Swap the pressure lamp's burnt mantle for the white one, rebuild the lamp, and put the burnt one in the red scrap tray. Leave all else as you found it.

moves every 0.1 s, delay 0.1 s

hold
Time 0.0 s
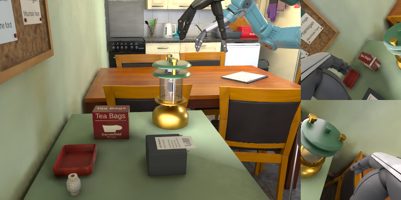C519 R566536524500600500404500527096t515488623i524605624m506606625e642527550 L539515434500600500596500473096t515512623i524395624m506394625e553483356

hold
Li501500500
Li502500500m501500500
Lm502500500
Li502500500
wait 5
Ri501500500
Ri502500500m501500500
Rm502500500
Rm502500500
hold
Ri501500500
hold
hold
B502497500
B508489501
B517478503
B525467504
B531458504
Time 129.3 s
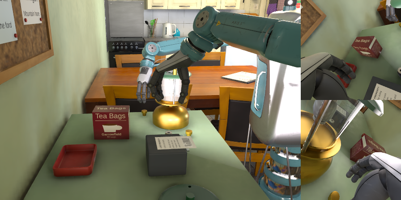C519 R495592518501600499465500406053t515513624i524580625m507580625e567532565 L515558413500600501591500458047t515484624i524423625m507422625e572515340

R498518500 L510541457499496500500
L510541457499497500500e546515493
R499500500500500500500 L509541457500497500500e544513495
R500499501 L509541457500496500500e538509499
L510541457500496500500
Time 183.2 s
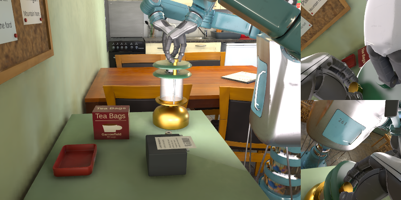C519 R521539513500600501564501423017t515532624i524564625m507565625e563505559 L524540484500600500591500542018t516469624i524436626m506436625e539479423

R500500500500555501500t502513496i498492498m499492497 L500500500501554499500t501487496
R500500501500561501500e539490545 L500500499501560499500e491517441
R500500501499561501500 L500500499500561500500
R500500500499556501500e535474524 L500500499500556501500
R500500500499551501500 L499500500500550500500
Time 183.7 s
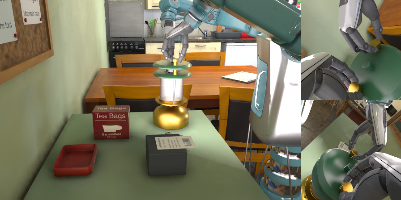C519 R521539513500600502476502403017t515532624i524564625m506564625e579501579 L524540483500600500587499451017t516469624i524437626m506436625e535485398

R500500500499548501500 L499500500500547499500e497523476
R500500500499546502500 L499500500500546500500
R500500500500546501500 L499500500501546500500e492532495
R500500500500548500500 L499500500500547500500e487545509
R499500500500550501500 L499500500500549500500e486548523
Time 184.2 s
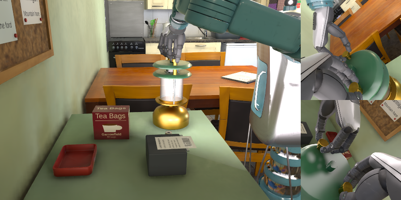C519 R521539512500600501410501457017t515532624i524563625m506564625e588484579 L524540483500600500518500402017t516469624i524437625m506436625e532499388

R499500500500553501500 L499500500500553500500
R499500500500557501500e481476453 L499500501500557500500
R499500500500551501500 L500500501500551501500
R500500501500529501500 L500500501500530501500
hold
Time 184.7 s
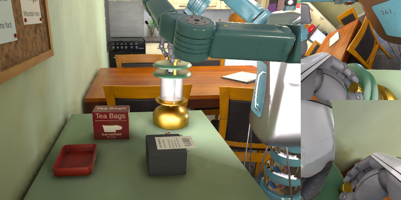C519 R521540512500600501412500547017t515531624i524563625m506563625e581471559 L524540483501600500432501427017t516469624i524437626m506436625e526515405

R500500501500501500500t502515495m500495498
L500500500t500489497i499507498m500505499
Rt501509498i499496499m500497499 L500500500500499500500t500493498i499504499m500503499
R500500501499497500500t500502500i500499500m500499500 L500500500500497500500t500499500i500501500m500501500
R500500501498491499500t500499500i500501500m500501500 L500500500500492500500t500501500i500499500m500499500
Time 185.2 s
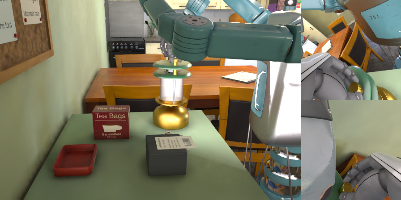C519 R521539512500600502416499554017t515531624i524563625m506563625e580470557 L524540483500600500426500433017t516469624i524437626m506436625e526514407

R500500501498481499500t500499500i500502500m500502500e508505519 L500500500499481501500t500501500i500498500m500498500
R500501501499469499500t500499500i500502500m500503500 L500500500499468501500t500502500i500498500
R501501500499454500500t499498500i500503500m500503500 L500500500500455500500t501502500i500497500m500497500
R501501500499446500500m500501500e518526543 L500500500501448500500e507486464
R500500501499447500500m500501500 L501499500501449500500
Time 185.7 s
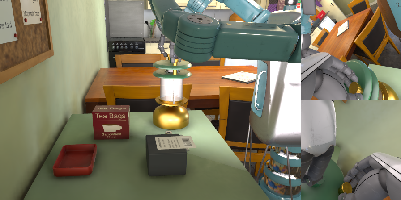C519 R521540512501600500401501514023t516528625i524566625m506566625e585475569 L524540483499600499462499407023t516472624i524434626m506434625e528513397

R500499501499451500500 L502499500501452500500t500501500i500499500m500500499
R499499500499453500500t500499500 L501500500501454500500t499501500m500501500
R499500501499454500500m500501500 L500500501501455500500m500500501
R499500501499455500500i500501500 L500500501501454500500t499501500i499500500m500500501
R499500501499451500500 L501500501500451499500e499476525
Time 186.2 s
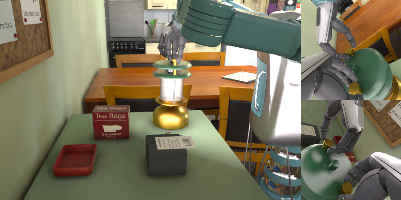C519 R521540513501600501427501432026t515526625i524567625m506567625e587490582 L524540483499600499547500412026t516473624i524432626m506433625e531503390

R499500500499447500500 L501500501500447499500
R499500500499443500500 L500500501500443500500
R499501500500440500500 L500500501500440501500e507472553
R498500500500439500500 L500500501500439501500e519459557
R499500499500439501500 L500500500499439500500e528455555
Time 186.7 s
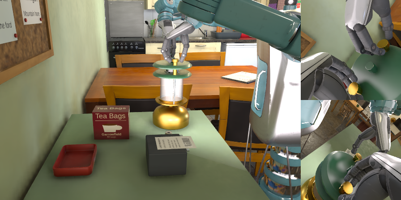C519 R521540513500600500515500401027t515526625i524568625m506568625e572504573 L524540483500600500599500490026t515474624i523432626m506432626e531490409

R500500499501454501500 L500498500500454500500e524469541
R500500499501477500500 L500498501500477501500
L500500500
hold
hold
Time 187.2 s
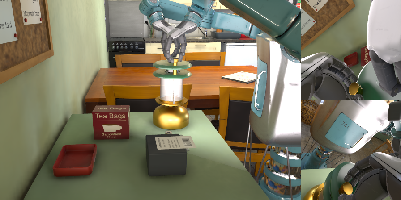C519 R521539512501600499572499430027t515526625i524568625m506568625e562505556 L524540484499600500585501552026t515474624i523432626m506432626e540478426

hold
hold
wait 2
R500500499501501500500t500504500i500497500m500497500 L501500500500501499500t500497500i500505499m500504499
Rt500506500i500495500m500496500 L501500499501502499500t500495500i500506499m500506499
R500500499501502501500i500495500m500496500 L500500499i500506500
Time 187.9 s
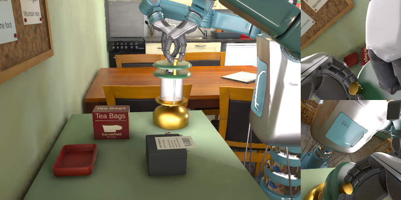C519 R521540512500600500571500430024t515528625i524567625m506566625e562504556 L524540484500600500586500551023t515473624i524434625m506434625e540478426

R500500500t500504500i500497500m500496500 L500500500500502500500t500496500i500499500m500499500
R500500501500502500500t500501499m501500500 Lt500497499i500501499m500501499
R500500501500504500500t500507498i499496499m500498499 L501500500500503500500t501492497i499504498m500504498
R500501501500513500500t501513496i499493498m500495498 L500500500500513500500t501487496i499508498m499508497
R500500501500526500500t501512497i499494498e513498525 L500500500500527500500t501486496i499508498m499508497
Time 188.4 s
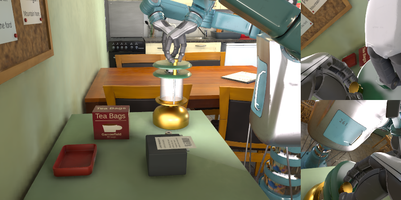C519 R520540512500600501567501425019t515531624i524565626m506565625e563504557 L524540483500600500589500546019t516469624i524435625m507436625e539478424

R500500500500542500500t502511497i499493498 L500500500501543500500
R501500500500555501500t502512497m500494498e534494547 L500500499501554500500e491510450
R501500500499561501500t502514496i498492498 L500500499500560500500t500487496i499507498
R501500500499561501500t502515495m500493497e539483536 L500500500500560500500e493523446
R501500500499556501500e534474523 L500500500500556500500
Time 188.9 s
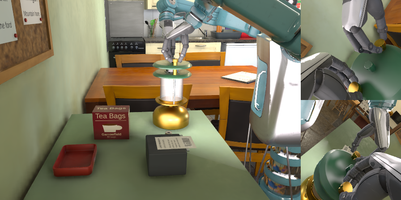C519 R521540513500600502486502401017t515532624i524564625m506564625e575502576 L524540483500600500592500461017t516468624i524436625m506437625e535482404

R501500500499550501500e528467511 L500499499501551500500
R501500500498547501500 L499500500501547500500
R500500499499546501500 L499500500500546500500
R500500499499546500500e506466484 L500499500500546500500e491532498
R500500499499548500500 L499499501500547500500e486547511
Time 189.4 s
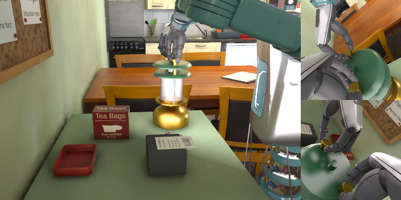C519 R521540512500600501414500449017t515531624i524564626m507563625e588486581 L524540483500600500527499404017t516468624i524437625m506437625e533495388

R500500499500550500500 L499500500500549500500e486547522
R500500499500553500500 L499500500500553500500
R500500499500557501500 L500500500500557501500
R499500499501551501500e482481452 L500500500501551500500
R499500499501530500500 L500499500500530500500
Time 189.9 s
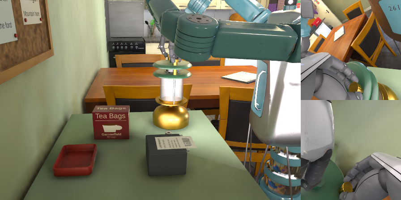C519 R521540512500600500408500539017t515531624i524564626m507563625e584471564 L524540483500600501438501421017t516469624i524437625m506437625e527513400

hold
R500500500 Lt499489496m501506498
Lt498492498i499505499m501504499
hold
hold
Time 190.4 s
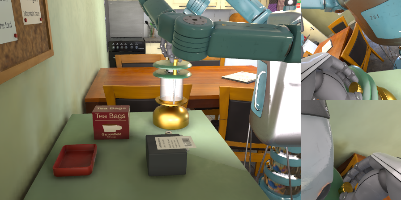C519 R521540512500600501416499554017t515531624i524563625m507563625e582468556 L524540483500600500426500433017t515469624i524437625m506437625e526514407

Rt503514496i499494498m499495498 Lt500491498
Rt503511497i499495498m499497499 L500499499
hold
Rt503512497m500496499 Lt500490497m500505498
Rt503513496i499494498 Lt501489497i499506498m500506498
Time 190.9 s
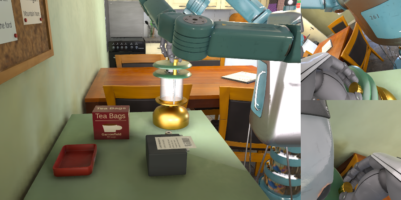C519 R521540512500600501416500554018t515531624i524564625m506563625e582468556 L524540483500600500426500433017t515469624i524437625m507436625e526514407

Rt502512497 Lt501490497i499505498
R500499500500499500500t501505499i500498499m500498499 L500499500500499500500t500496499i499502499m500502499
R500499500499496500500t500499500i500501500m500501500 L500499499500497500500t500501500i500499500m500499500
R500499500499489500500t500499500i500501500 L500499499500489500500t500501500i500499500
R500499500500481500500t500498500i500502500m500502500 L500500500500480500500t500502500i500498500m500498500
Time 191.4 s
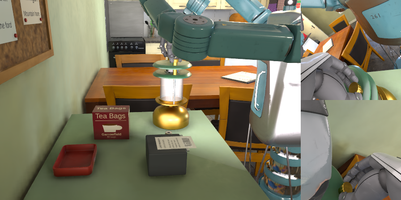C519 R521540512500600500414500550020t516530624i524565625m506564625e582468557 L524540483500600500429500430020t515470624i524435625m506435626e526514406

R500500500500467500500t500498500i500502500m500503500e512511530 L500500500500467500500t500502500i500498500m500498500
R500500500500454500500t500498500i500502500 L500500499500455500500t500503500i500497500m500498500
R500500501500450500500i500501500 L501500500500450500500
R500500502500451500500t500498500e512528535 L501500500501451500500i500499500e509482474
R500501501499452500500 L501500500501452500500
